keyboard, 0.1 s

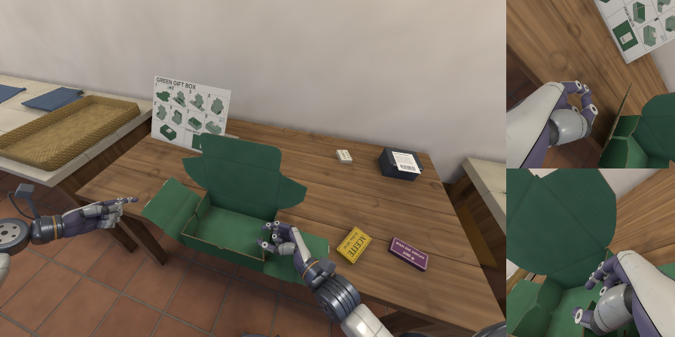R 31 525 263, -93 20 30, 31 3 95, 19, tips 20 21 124, 17 66 124, 7 44 72, -10 41 63, -21 39 57. L -362 484 311, 97 22 13, 23 -53 -82, 0, tips 32 -78 94, 28 -110 121, 6 -41 64, -10 -37 59, -22 -37 55. Base. Head -7 45. Camera 603, 0 70 71, 100 0 0

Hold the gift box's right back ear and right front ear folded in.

R> z12 thumb -1 -2 0 index -1 3 0 little 0 1 1
